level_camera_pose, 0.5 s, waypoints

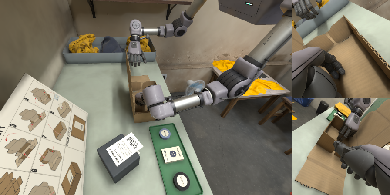R -29 475 795, 1 100 -7, 3 -7 -100, 0, tips 66 94 81, 24 81 107, 5 83 111, -14 78 106, -33 69 91. L 35 549 480, 0 100 0, 30 0 -95, 55, tips 17 -12 125, 24 -81 125, 5 -81 125, -11 -40 66, -27 -38 60. Base. Camera 566, 5 70 71, 100 -7 0
R493619449501600493503493400000t500500500i500500500m500500500r500500500l500500500 L509637370500600500530500405055t500500500i500500500m500500500r500500500l500500500 B500500500

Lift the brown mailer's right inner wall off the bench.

R493619449501600493503493400070t452395543i501522518m500462468r503463465l506469470 L509641370500600500529500404052t490495499i500499500m500498501
